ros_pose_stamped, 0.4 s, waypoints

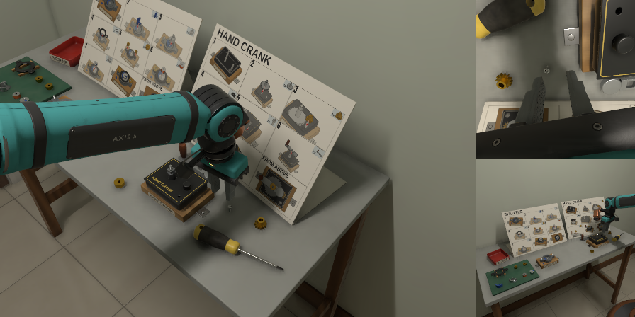R 624 91 865, 6 2 -100, -44 90 -1, 29. Base. Camera 346 -488 1602, 34 62 -71, 88 -48 0
pose: {position: {x: 0.6240, y: 0.0912, z: 0.8651}, orientation: {x: -0.227, y: 0.973, z: 0.002, w: 0.031}}
gripper: {position: 0.0286}
base: {forward: 0.0000, left: 0.0000, turn_left: 0.000}

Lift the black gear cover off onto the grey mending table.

pose: {position: {x: 0.5635, y: 0.1454, z: 0.8896}, orientation: {x: -0.146, y: 0.973, z: 0.023, w: 0.179}}
base: {forward: -0.0001, left: 0.0002, turn_left: 0.000}
